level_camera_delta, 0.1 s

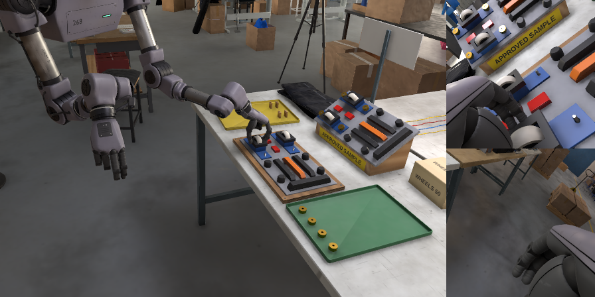R -264 559 831, 0 100 0, 36 0 -93, 29, tips 15 25 124, 22 69 125, 5 69 125, -11 40 66, -27 38 60. L 152 711 1292, 1 100 -2, -94 0 -35, 45, tips 15 -16 124, 23 -76 125, 5 -76 125, -12 -43 56, -28 -40 51. Base. Camera 773, 1 50 86, 100 -2 0

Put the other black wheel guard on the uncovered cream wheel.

R499500500500500500501t500500500i500500500m500499500r500500499l500500499 L490520503500500501484t506451481i498525494m500523493r500500500l500500500 B500500500
